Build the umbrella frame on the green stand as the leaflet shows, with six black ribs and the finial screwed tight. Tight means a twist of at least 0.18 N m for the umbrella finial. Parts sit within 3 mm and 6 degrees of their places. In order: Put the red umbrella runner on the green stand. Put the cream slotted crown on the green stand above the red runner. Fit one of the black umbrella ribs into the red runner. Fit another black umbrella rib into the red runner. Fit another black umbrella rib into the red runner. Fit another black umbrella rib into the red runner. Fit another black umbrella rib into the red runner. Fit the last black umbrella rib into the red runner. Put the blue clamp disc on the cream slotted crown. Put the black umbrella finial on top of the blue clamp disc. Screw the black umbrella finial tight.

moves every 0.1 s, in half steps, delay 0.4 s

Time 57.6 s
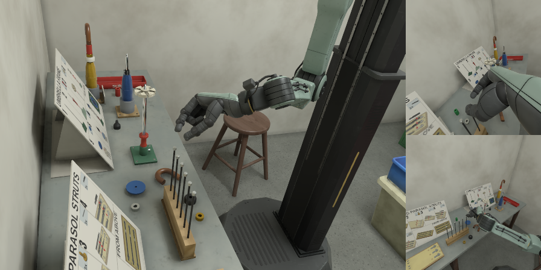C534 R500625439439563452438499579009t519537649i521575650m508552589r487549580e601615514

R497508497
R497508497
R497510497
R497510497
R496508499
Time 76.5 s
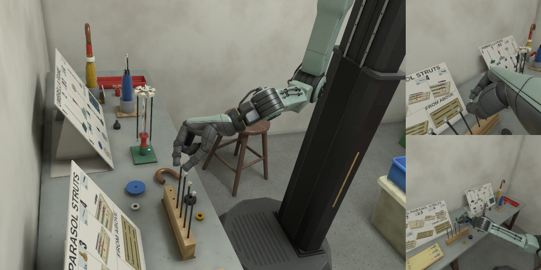C534 R501637419462568438414499552000t520542649i522569651m508553590r487548580e599615511

R499440502501500498500
R494430521t501510497m500500496r500500496
R487436546501500496500m500500496
R475454572502500494500r500500497
R466472588502500494500m500500496r500501497
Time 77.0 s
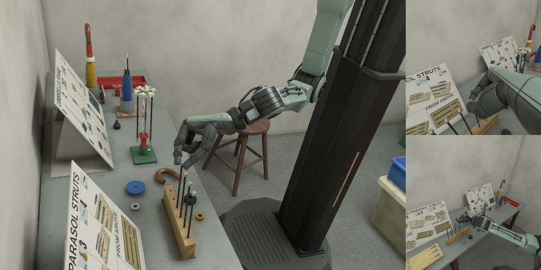C534 R501632419462568438414500552000t520543648i522567650m508553586r487548577e598615510

R463482593502500494500
R463486593501502496500m500500496r500501497
R465488594501502496500
R469490595504502495500i501491497m500500497r500501497
R470492597504504495500
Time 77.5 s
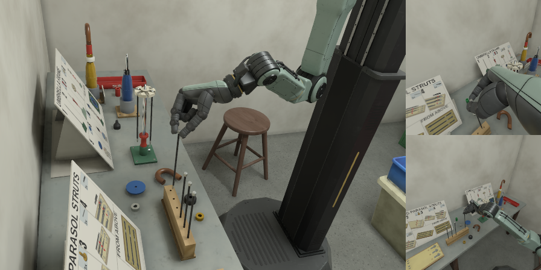C534 R495619437466571438414503551000t519544648i522567650m508553581r487549572e601615513

R474496599503504497500m500501498r500502498
R478500600503504497500
R480500600
R480502600502504501500
R476508597501504504500
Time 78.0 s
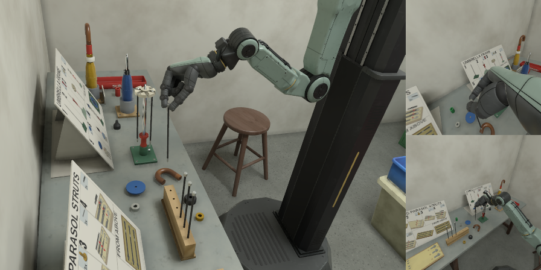C534 R486616463468573440415507552000t519544648i522567650m508553577r487550568e603615513

R473512588498504506500
R470512577498504508500
R466510553497502510500
R468510530498502508500
R482506513499502504500
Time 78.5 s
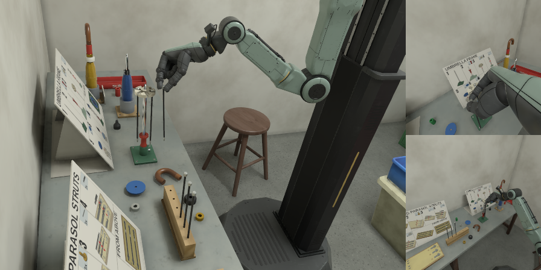C534 R480617490467573440416506554000t519544648i522567650m508554576r487552567e603615512

hold
hold
hold
hold
hold
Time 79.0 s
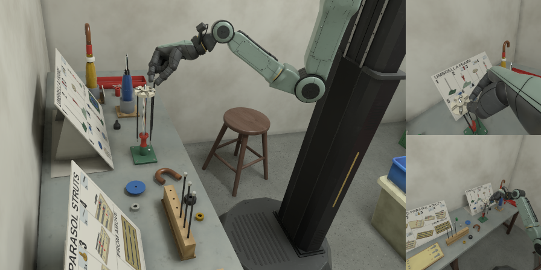C534 R473619501462570439416503555000t519544648i522567650m508554576r487552567e600615512

hold
R497500495501500498500
R495500490501500496500
R493500488501500496500
R491502487
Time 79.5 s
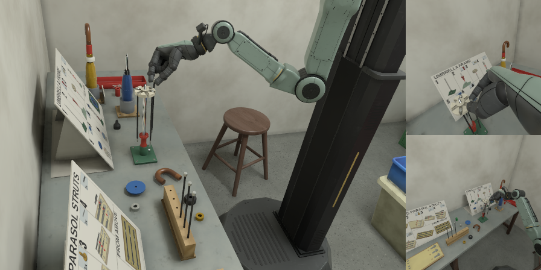C534 R473619501462570439417503555000t519544648i522567650m508554576r487552567e601615512

R491502489
R492502491
R494504492
R496506493
hold
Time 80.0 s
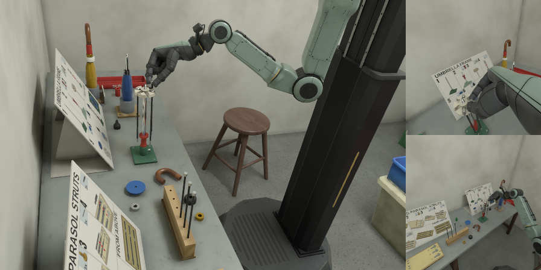C534 R471620498464571440417504555000t519544648i522567650m508554576r487552567e598615512

hold
hold
Rt501505499i501495499
R500502500t501500500i500499500
Rt500499500i500501500
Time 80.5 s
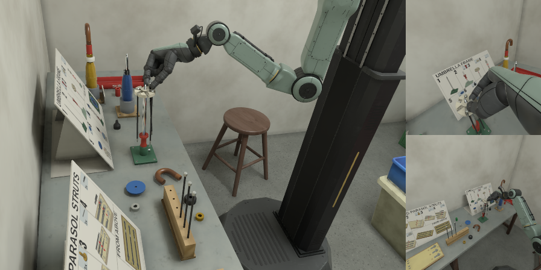C534 R470621496464571440417504555000t519544648i522567650m508554576r487552567e597615512

R500502500
Rt500499500i500501500
Ri500501500
Rt500495500i499506500m500500501r500500501
R500494500t500495500m500501504r500498506
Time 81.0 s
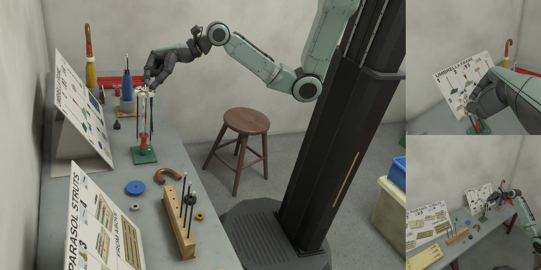C534 R470621496464571440417504555000t519542648i522569650m508554576r487552567e597615512

R504468495i499505500m500498508r500497508
R507444483m500499505r500497508
R520446452501500502500i500501500m500499507r500499506
R531464420501500504500m500500506r500500504
R536488404m500500506r500500503
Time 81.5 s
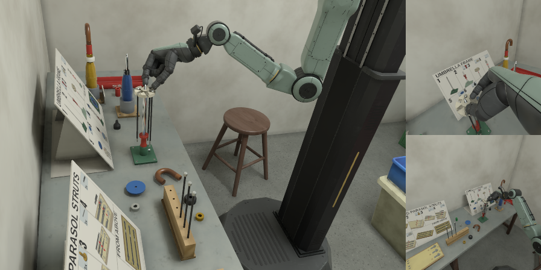C534 R470618496463571440417504555009t519537649i521575650m508554580r487550572e597615512

R534506402499498502500
R533518401498496501500
R532526403496494499500
R533530406496494499500
R533530406
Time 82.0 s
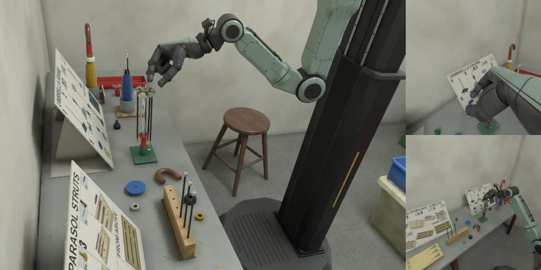C534 R478611476461571441417501556009t519537648i521576650m508553589r487548579e600615512

R535532406498494501500
R537532407496494501500
R541532408496494501500
R543532408497494503500
R542534410496494505500
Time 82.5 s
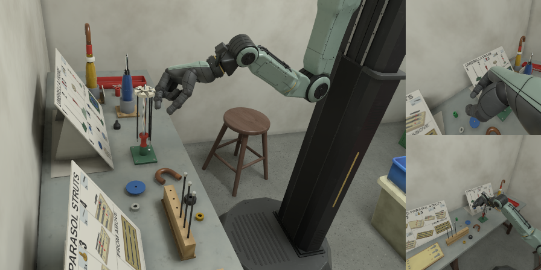C534 R487619449463569438415502552009t519536649i521576650m508553589r487548580e602615514

R544534413494496505500
R540536420494496505500
R531538428495496503500
R519538447496496501500
R510532465498496501500
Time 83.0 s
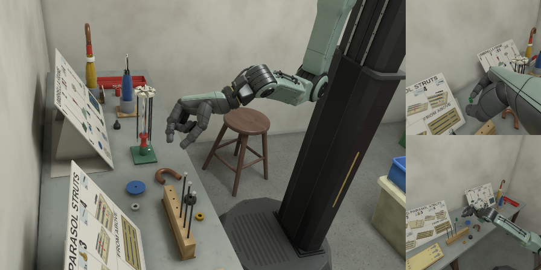C534 R499628424463566434413501549009t519536649i521576650m508553589r487548580e601615513

R502518484
R501506496
hold
hold
hold
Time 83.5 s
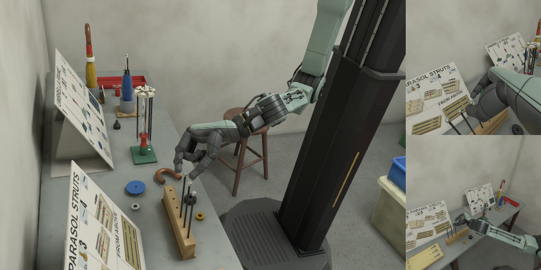C534 R504636410463563432412500547009t519536649i521576650m508553589r487548580e599615510

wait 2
R498500499t500503500i500496500
R498502499t500505500i500495500
Ri500495500
Rt500504500i501495500
Rt500504500i501495500
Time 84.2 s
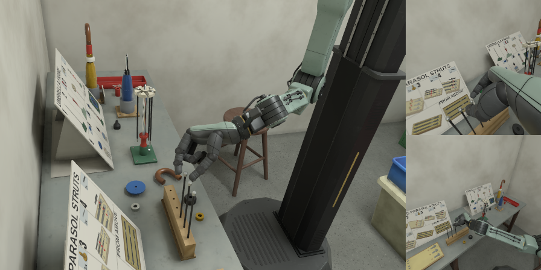C534 R504636411464563431412500547008t519537649i521575650m508553589r487548580e599615510

Rt500504500i501494500
Rt500501500i500498500
R500494500t500504499i500495498m500500499r500500499
R500468500t501508497i501492496m500500496r500500496
R497438503t501510496i502490496
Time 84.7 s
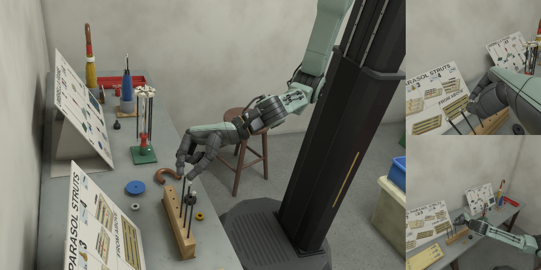C534 R503637410464563431412500547000t519542649i522568651m508553589r487548580e598615510

R484426520501500498500m500500496r500500496
R469434541501502496500t501510497i502490497m500500496r500500497
R455454564503502497500m500500496r500500497
R444472578502502499500m500500496r500501497
R440484585500504500500m500500496r500501497
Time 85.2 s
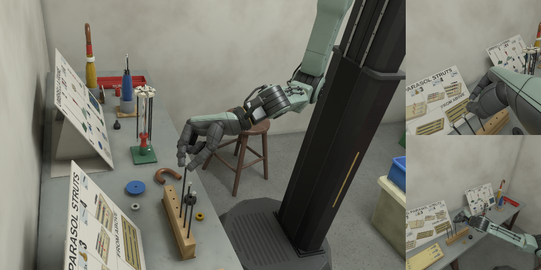C534 R502626412464563432412500547000t520543648i522567650m508553585r487548575e598615509

R440488587500506500500
R442486587502506501500m500500497r500501497
R442484585
R442482585503504503500i501490497m500501497r500501498
R442480585503506503500
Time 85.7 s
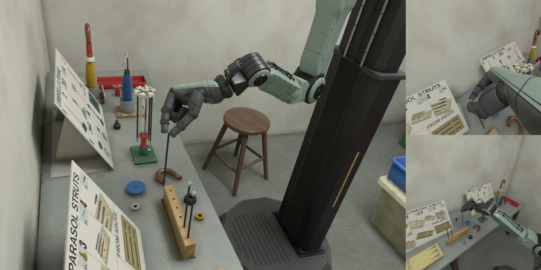C534 R487618433464565433413502549000t519543648i522567650m508553579r487549571e598615510

R442478585504504501500t502510498r500502499
R442480585504504499500
R445488588
R449498589501504498500
R462516583496506499500
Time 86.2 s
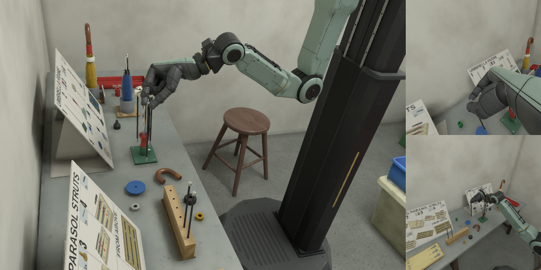C534 R471612457461566436414500551000t519543648i522567650m508554576r487551568e593615510

R475534572494506500500
R495540553493506502500
R507536533495506503500
R508522515498504501500
hold
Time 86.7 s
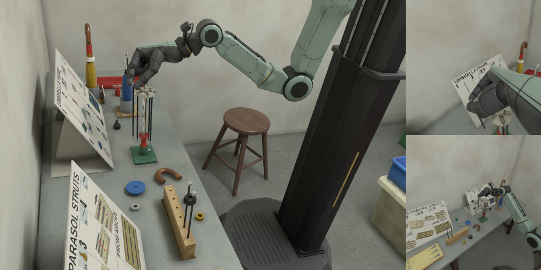C534 R459615480460565436416502554000t519543649i522567650m508554575r487552568e588614511

hold
hold
hold
hold
hold
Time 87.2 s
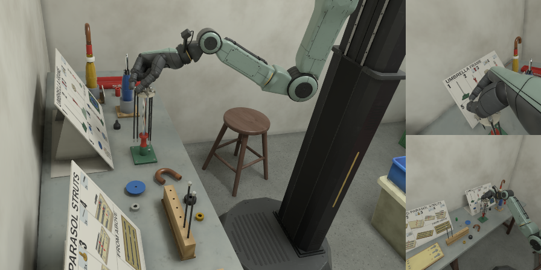C534 R460620485458563435417503556000t519543649i522567650m508554575r487552568e592615512

R501500502499500496500
R504498507498500493500
R505500510499500496500
R507502510
R510502509t503510497
R508502509
R506506508
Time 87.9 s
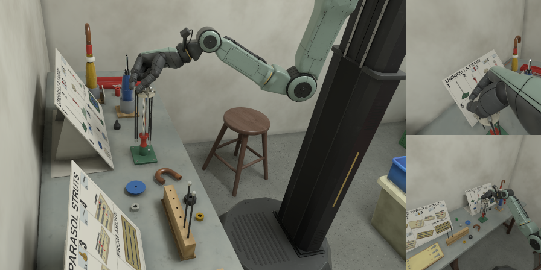C534 R461619486460564434417506556000t519543649i522567650m508554575r487552568e591615512

R505506506
R503504503
hold
hold
hold
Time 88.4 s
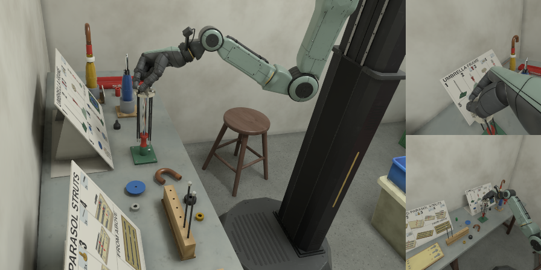C534 R463620488460564435418506556000t520543649i522567650m508554575r487552568e594615512

R500502500t501505498i501495498
Rt499500500i500499500
R500502500t500499500i500501500
hold
Rt501500500i500501500
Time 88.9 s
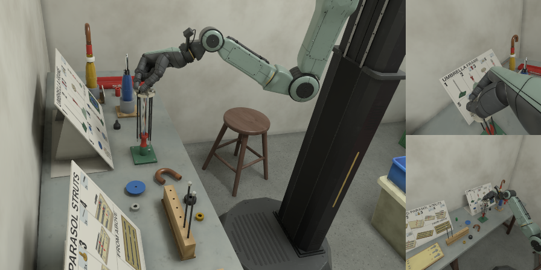C534 R463621488460564435417506556000t520543649i522567650m508554575r487552568e594615512

Rt501499500i500501500
Rt500495500i499505500m500500501r500500501
R502496499t500493499i499508499m500500502r500498505
R511474491500496500500t500495500i499507500m500498508r500499506
R524456480502492501500t500499500i499503500m500499506r500499506
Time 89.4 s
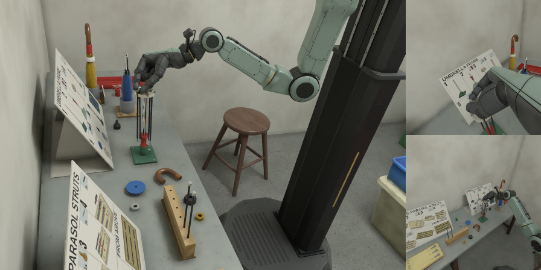C534 R463621488460564435417506556001t520541649i522569651m508554575r487552568e594615512

R542460456501486502500m500499509r500499506
R557480431501478502500t500501500r500498505
R557496417499476502500m500500506r500498504
R549508408498476501500
R540516405498476501500
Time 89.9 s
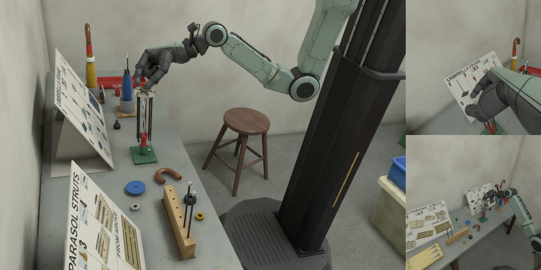C534 R469614483463564433414505551009t520536649i521576650m508552583r487550575e596615512

R536524404498476501500r500500501
R533526406496478501500
R533528406496478501500
R536528404496478501500
R538528405496478501500
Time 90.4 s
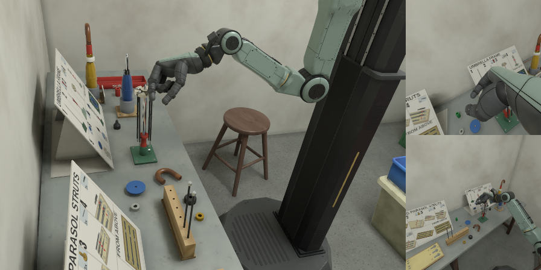C534 R482617458477564426405503532009t520536649i521576650m508552589r487548579e602615513

R539526407495478503500
R541526408495478503500
R543526408497478503500
R541526408498478501500
R535530414498480501500
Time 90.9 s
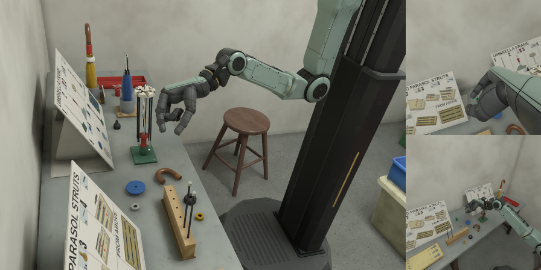C534 R493624432492561421401502512009t520536649i521576650m508552589r487548580e602615513

R528534423498482501500
R518534443498488501500
R511530462498494501500
R505518483
R501506496498498499500
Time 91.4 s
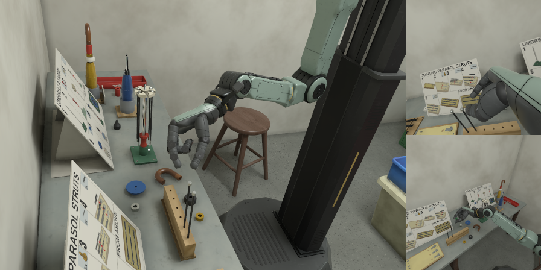C534 R504632408506560420400500493009t520536649i521576650m508552589r487548580e598615510

hold
R498500499
hold
hold
hold
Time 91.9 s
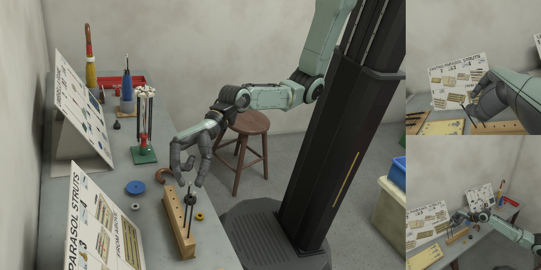C534 R506636403509559420401500489009t520536649i521576650m508552589r487548580e597615509

R500502500t500504500i501496500
R499504498t500505500i501494500
Rt500505500i501494500
Rt500505500i501494500
Rt500504500i501494500
Rt500505500i501494500
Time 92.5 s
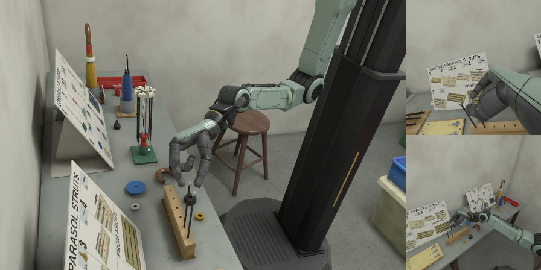C534 R505637402509559420401500489004t520539649i521573650m508552589r487548580e596615509

Rt500503499i500496499
R500494500t500507497i500493497m500500498r500500497
R500466500t501511496i502490495m500500496r500500496
R500436506i502490496
R496428530501500498500t501511497i502490497m500500496r500500496
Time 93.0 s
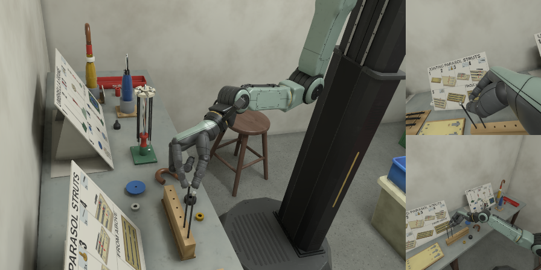C534 R505637402509559420401500489000t520543649i522567651m508552589r487548580e596615509

R491436560m500500496
R482456584501498496500m500500496r500500497
R474474599499496496500m500500496r500501497
R468486603
R466492605499498498500m500500496r500501497
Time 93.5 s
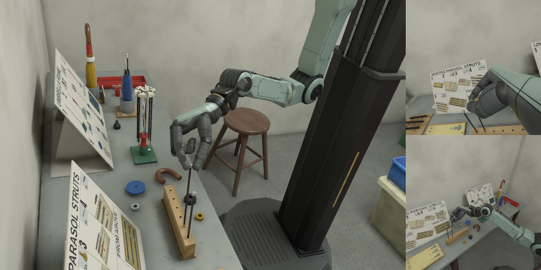C534 R504622409509559420401501490000t520544648i522567650m508553583r487549574e596615510

R466496605
R465500607501498498500t502510497m500501497r500501497
R469502608
R473502609501500498500
R477500610r500501499
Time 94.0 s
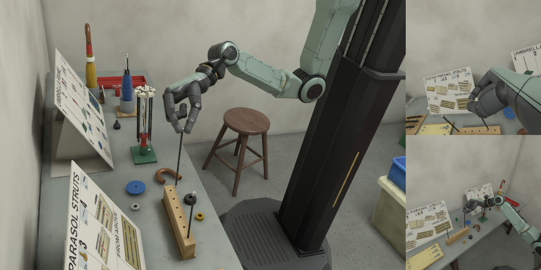C534 R496618437512558419401503488000t519544648i522567651m508553578r487550570e598615512

R479500608502500499500
R477500608504500499500
R477500610
R471500608504498499500
R466502605
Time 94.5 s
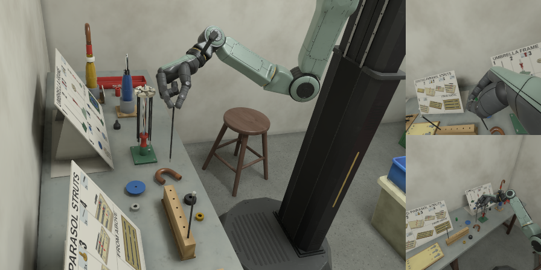C534 R489617467512558420401504488000t520544648i522567650m508554576r487551567e593615513

R453502599502496499500
R439504589502496501500
R424506563501496502500
R418508533499496502500
R430508503
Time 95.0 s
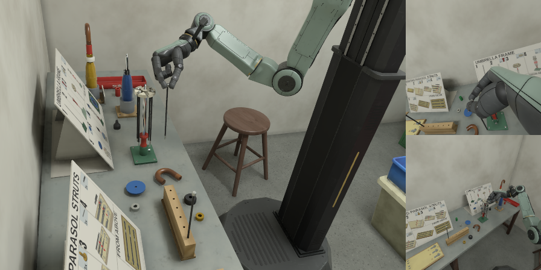C534 R481617495514560421401505487000t520544648i522567650m508554576r487551567e579613520

R452506486499500502500
R477504485
hold
hold
R500500500
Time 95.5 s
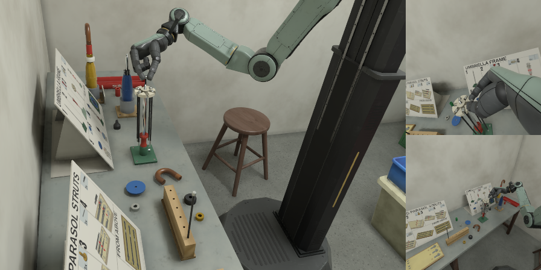C534 R462619503516559421402503483000t520544648i522567650m508554576r487551567e562607527

hold
hold
hold
R504500495
R505500489502500501500
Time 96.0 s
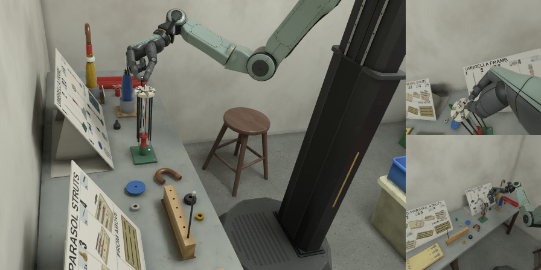C534 R462620502515559421401503484000t520544648i522567650m508554576r487551567e562607526

R506502487
R506502487
R503502488
R503502488
R503504490
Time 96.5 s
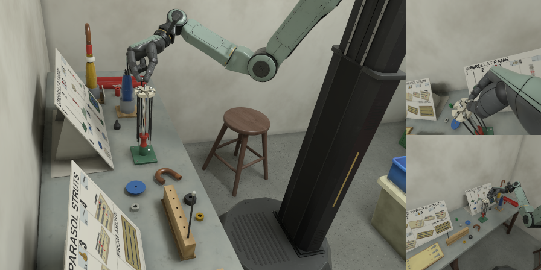C534 R462620500515560421401503484000t520544648i522567650m508554576r487551567e563607525

R502506492
Rt503510497
hold
hold
R500502500t501505498i501495498
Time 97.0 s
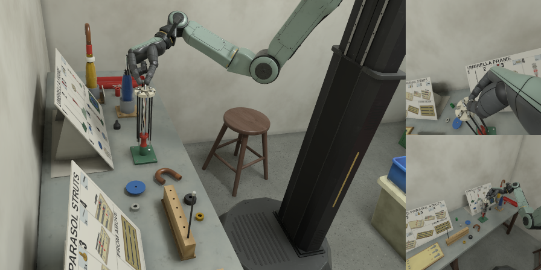C534 R463621498515560421401503484000t520544648i522567650m508554576r487551567e564608524

Rt499500500i500500501
R500502500i500501500
Rt500499500
Rt500499500i500500499
Ri500501500
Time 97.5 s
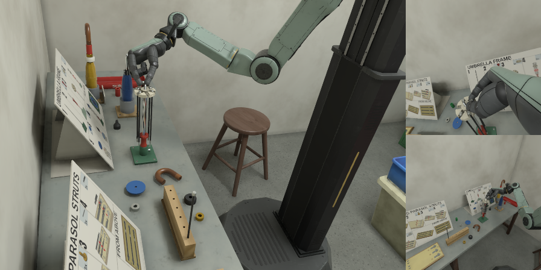C534 R463621497515560421401503484000t520543648i523568651m508554576r487551567e564608524

Rt500495500i499506500m500500501r500500501
R501494498t500492500i499508500m500499506r500498506
R504470487t500494500m500499505
R509448469502498501500i499503500m500499509r500499506
R520452439504498501500t500501500r500499506
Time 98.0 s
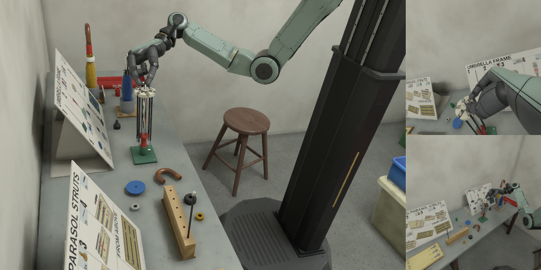C534 R463621498515560421401503484002t520541649i522570651m508554576r487551567e564608524

R530470411506500502500m500500506r500499506
R536488396506500502500
R541498395m499500503
R540508397502500501500
R541516400
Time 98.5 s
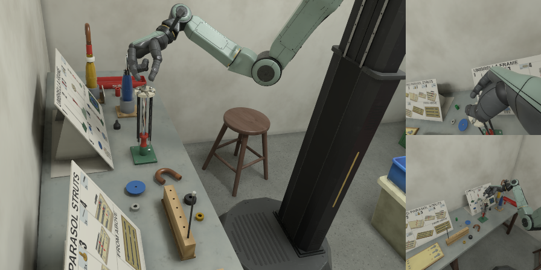C534 R467612485514562423401503483009t520536649i521576651m508552587r487549578e567609520

R543520402502500501500
R545522403
R545524401
R547526403499500502500
R546526405501500502500
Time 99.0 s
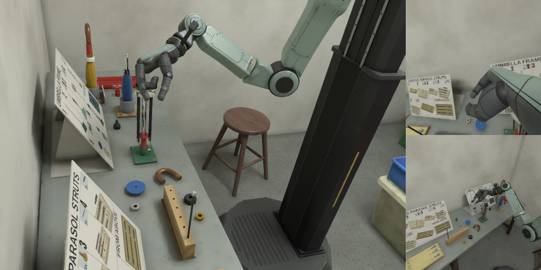C534 R478615457514565426401503483009t520536649i521576651m507552590r487548579e579613511

R546526405
R547526403
R549526404502500501500
R549526404
R548528406501502502500
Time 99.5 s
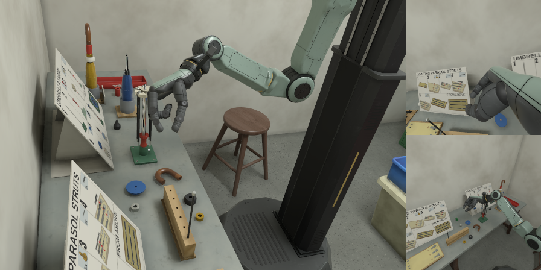C534 R491621430514566426401502483009t520537649i521576651m507552590r487548579e589615508

R544532413501502502500
R539534422
R527536441499500502500
R515534463
R505520483
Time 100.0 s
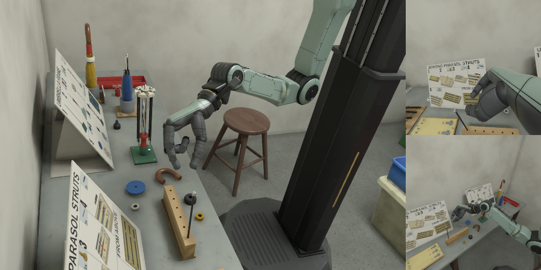C534 R504629404512568428401501484009t520537649i521576651m507552590r487548579e591615505

R501506496
hold
hold
hold
R500504500502502501500t499503500i500495500
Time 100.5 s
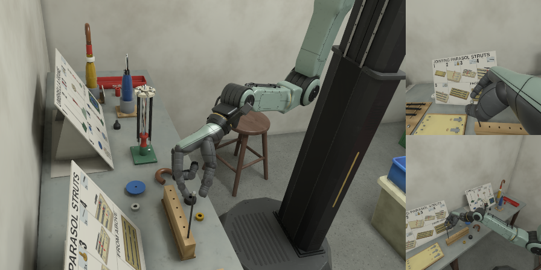C534 R508636394512568428401500484009t520537649i521576651m507552590r487548579e591614503

R500506500t500505500i501493500
R500504500t500505500i501493500
Rt500505500i501493500
Rt500504500i501493500
Rt499500500
Rt500504499i500494498m500500499
